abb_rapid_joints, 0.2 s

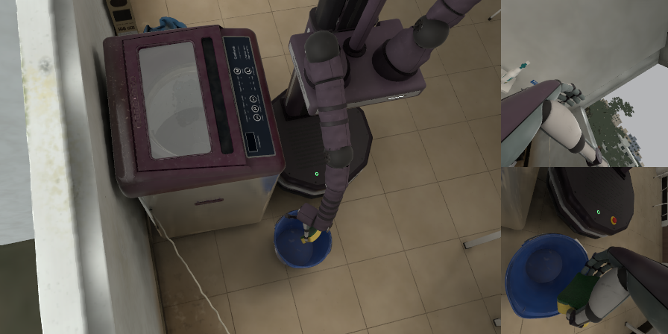R joints 6 112 -32 46 60 34 161, 520 -219 412, 52 -2 -85, -70 56 -44, 71, tips 16 -1 140, 21 84 140, 4 86 140, -12 89 136, -28 82 121. L joints -19 -12 -7 94 64 44 14, 489 78 1555, 0 -99 10, -100 0 -1, 114, tips 15 24 137, 21 -109 141, 4 -109 141, -13 -110 136, -28 -111 118. Torso joints 579. Camera 830 -706 2386, -32 14 -94, 23 97 7
T_ROB_R: MoveAbsJ [5.7,112.3,-32.4,46.3,59.8,33.5,161.4], vmax, fine, tool0;
T_ROB_R: g_MoveTo 71.1;
T_ROB_R: Set_thumb [15.7,-0.9,139.7];
T_ROB_R: Set_index [20.9,84.5,140.2];
T_ROB_R: Set_middle [4.1,86.1,140.4];
T_ROB_R: Set_ring [-12.3,88.9,136.0];
T_ROB_R: Set_little [-27.8,81.8,120.8];
T_ROB_L: MoveAbsJ [-18.6,-12.1,-6.8,94.4,64.5,44.2,13.8], vmax, fine, tool0;
T_ROB_L: g_MoveTo 114.2;
T_ROB_L: Set_thumb [15.0,24.4,137.4];
T_ROB_L: Set_index [21.1,-109.3,140.6];
T_ROB_L: Set_middle [4.0,-109.3,140.5];
T_ROB_L: Set_ring [-12.5,-110.0,135.9];
T_ROB_L: Set_little [-28.0,-111.1,118.1];
Set_torso [578.9];

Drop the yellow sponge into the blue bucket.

T_ROB_R: MoveAbsJ [5.7,112.3,-32.4,46.2,59.8,33.6,161.5], vmax, fine, tool0;
T_ROB_R: g_MoveTo 56.3;
T_ROB_R: Set_thumb [15.0,3.4,139.7];
T_ROB_R: Set_index [20.9,82.8,140.1];
T_ROB_R: Set_middle [4.1,83.3,139.7];
T_ROB_R: Set_ring [-12.1,88.2,136.0];
T_ROB_R: Set_little [-27.8,82.3,120.8];
